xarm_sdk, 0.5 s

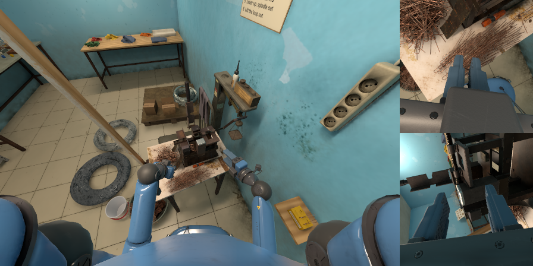R 460 -137 296, 85 47 -26, -23 -12 -97, 50. L 418 147 244, 50 -17 -85, -34 -94 -1, 11. Base. Head 0 50. Camera 106 0 907, 64 0 -77, 0 -100 0
right.set_servo_cartesian([460.2, -137.1, 295.5, -105.0, 0.1, -61.1])
right.set_gripper_position(454)
left.set_servo_cartesian([418.3, 146.9, 243.9, -179.6, -32.0, -19.9])
left.set_gripper_position(96)
base.move(0.0, 0.0, 0.0)
head.move(0.0, 50.3)

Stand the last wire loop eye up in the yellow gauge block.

right.set_servo_cartesian([460.2, -137.2, 295.7, -105.0, 0.1, -61.1])
left.set_servo_cartesian([418.5, 146.9, 243.8, -179.6, -32.0, -19.9])
left.set_gripper_position(50)
base.move(-6.2, -1.8, -14.8)
